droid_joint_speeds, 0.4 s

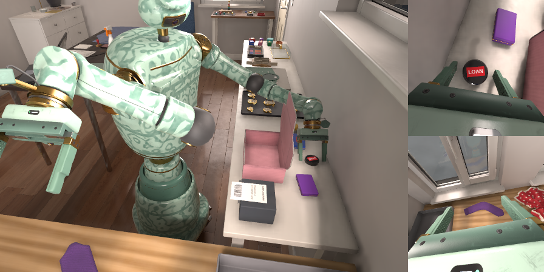R joints 99 7 48 132 79 118 -99, 262 -621 431, 31 -81 -50, -93 -37 2, 110. L joints 60 28 -47 61 -120 74 -73, 649 172 18, 27 -58 -77, -90 -43 0, 82. Torso joints 285. Base. Camera 644 -722 713, -39 70 -59, 88 48 -1

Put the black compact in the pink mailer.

[0.00, 0.00, 0.00, 0.00, 0.00, 0.00, 0.00, 0.00, 0.00, 0.00, 0.00, 0.00, 0.00, 0.00, 0.00, 0.55, 0.000, 0.000, 0.000, 0.000]
